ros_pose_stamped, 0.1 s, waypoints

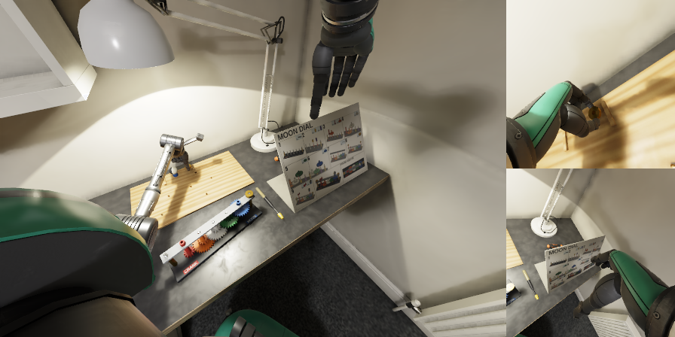R 489 86 423, 0 0 -100, 100 0 0, 96, tips 15 -12 123, 21 106 124, 4 106 125, -13 107 122, -28 104 102. L 497 627 42, -1 -1 -100, -51 -86 1, 13, tips 15 -27 124, 16 -64 125, 6 -45 62, -10 -43 56, -22 -41 51. Base. Camera 132 41 559, 63 38 -68, 47 -88 -6
right_pose: {position: {x: 0.4888, y: 0.0858, z: 0.4235}, orientation: {x: -0.707, y: -0.707, z: 0.002, w: 0.001}}
right_gripper: {position: 0.0960}
right_thumb: {thumb_x: 0.0149, thumb_y: -0.0120, thumb_z: 0.1231}
right_index: {index_x: 0.0211, index_y: 0.1056, index_z: 0.1242}
right_middle: {middle_x: 0.0039, middle_y: 0.1063, middle_z: 0.1253}
right_ring: {ring_x: -0.0126, ring_y: 0.1067, ring_z: 0.1216}
right_little: {little_x: -0.0282, little_y: 0.1044, little_z: 0.1022}
left_pose: {position: {x: 0.4974, y: 0.6272, z: 0.0417}, orientation: {x: 0.964, y: -0.265, z: -0.002, w: 0.005}}
left_gripper: {position: 0.0126}
left_thumb: {thumb_x: 0.0153, thumb_y: -0.0270, thumb_z: 0.1241}
left_index: {index_x: 0.0155, index_y: -0.0641, index_z: 0.1251}
left_middle: {middle_x: 0.0061, middle_y: -0.0451, middle_z: 0.0624}
left_ring: {ring_x: -0.0100, ring_y: -0.0429, ring_z: 0.0559}
left_little: {little_x: -0.0218, little_y: -0.0412, little_z: 0.0507}
base: {forward: 0.0000, left: 0.0000, turn_left: 0.000}

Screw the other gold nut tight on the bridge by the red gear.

right_pose: {position: {x: 0.4896, y: 0.0861, z: 0.4236}, orientation: {x: -0.707, y: -0.707, z: 0.000, w: 0.000}}
left_pose: {position: {x: 0.4844, y: 0.6090, z: 0.1017}, orientation: {x: 0.964, y: -0.265, z: -0.001, w: 0.005}}
left_gripper: {position: 0.0000}
left_thumb: {thumb_x: 0.0168, thumb_y: -0.0391, thumb_z: 0.1206}
left_index: {index_x: 0.0173, index_y: -0.0517, index_z: 0.1215}
left_middle: {middle_x: 0.0060, middle_y: -0.0444, middle_z: 0.0630}
left_ring: {ring_x: -0.0102, ring_y: -0.0432, ring_z: 0.0558}
left_little: {little_x: -0.0214, little_y: -0.0413, little_z: 0.0506}
base: {forward: 0.0001, left: -0.0002, turn_left: 0.000}
